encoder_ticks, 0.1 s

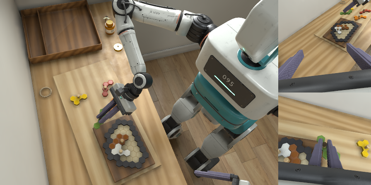R joints 98 52 -118 127 -147 72 101, 524 -243 105, 69 -12 -71, -18 -98 0, 13. L joints 17 51 6 126 -91 81 -21, 449 208 239, 45 -66 -60, -84 -54 -4, 128. Torso joints 315. Base. Camera 714 142 1083, -36 -35 -87, -79 60 8
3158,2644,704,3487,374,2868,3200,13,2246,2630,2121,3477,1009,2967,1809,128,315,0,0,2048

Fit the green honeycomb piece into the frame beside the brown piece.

3167,2678,697,3522,362,2802,3123,0,2246,2630,2121,3477,1009,2967,1809,128,315,0,0,2048
